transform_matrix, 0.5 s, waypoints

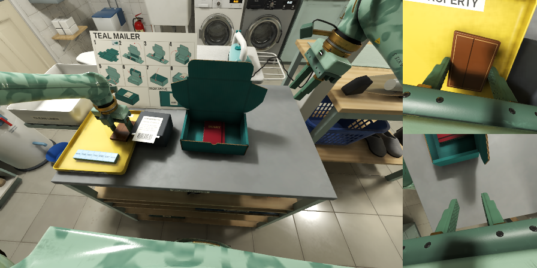R 546 -227 225, 0 26 -96, 100 2 1, 41. L 494 366 21, 1 0 -100, -6 -100 0, 67. Base. Head 6 53. Camera 133 8 526, 59 7 -80, 11 -99 0
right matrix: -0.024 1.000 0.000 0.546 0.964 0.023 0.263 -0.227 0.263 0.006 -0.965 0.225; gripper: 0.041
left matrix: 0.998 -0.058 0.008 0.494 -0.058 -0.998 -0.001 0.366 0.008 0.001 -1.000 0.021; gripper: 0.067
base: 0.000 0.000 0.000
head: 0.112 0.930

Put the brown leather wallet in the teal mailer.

right matrix: -0.024 1.000 0.000 0.546 0.964 0.023 0.263 -0.228 0.263 0.007 -0.965 0.226
left matrix: 0.998 -0.058 0.010 0.492 -0.058 -0.998 -0.002 0.362 0.010 0.001 -1.000 0.100; gripper: 0.061
